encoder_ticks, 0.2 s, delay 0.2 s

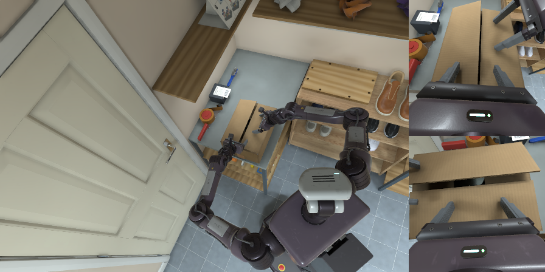R joints 56 55 -74 88 -37 -14 -102, 623 -226 1014, 54 30 -78, 48 -88 0, 110. L joints 64 25 -87 76 -27 -4 -115, 610 -73 1031, 38 -67 -64, -88 -48 -1, 80. Torso joints 903. Base. Camera 46 197 2394, 47 -8 -88, -56 -79 -23
2687,2673,1206,3053,1630,1885,891,110,2779,2329,1057,2914,1741,2004,743,80,903,0,0,2048

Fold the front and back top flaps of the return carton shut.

2686,2670,1204,3049,1630,1885,890,110,2763,2315,1048,2888,1755,2014,732,80,903,0,0,2048
